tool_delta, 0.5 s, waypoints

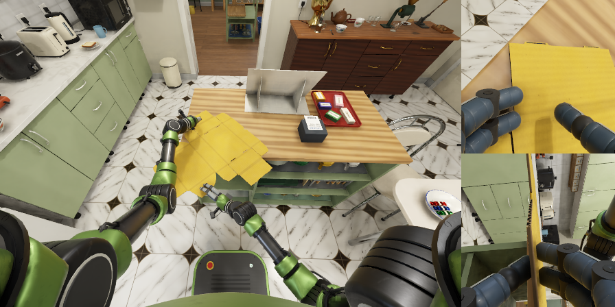R -124 743 328, -80 0 60, 0 -100 -1, 0, tips 0 -9 144, 12 6 146, -12 5 145. L -219 716 727, -3 73 68, 85 -34 41, 27, tips 0 22 146, 12 -21 147, -12 -21 147. Base. Head 0 54. Camera 745, 0 81 58, 100 0 0

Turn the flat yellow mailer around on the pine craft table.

R510500518501497501500t500512494i500491495m500491496 L501510505500501499501t500501500i500500500m500500501 B500500500
